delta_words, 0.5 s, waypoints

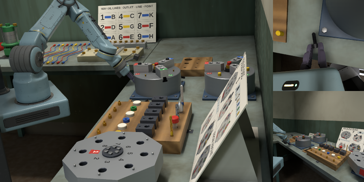R -66 606 1803, 60 80 4, 6 0 -100, 15. Base. Camera 622, -3 35 94, 100 9 0

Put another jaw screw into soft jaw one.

R right 3 up 51 near 7 tipaway 14 cw 29 tipleft 6 close 15 B500500500
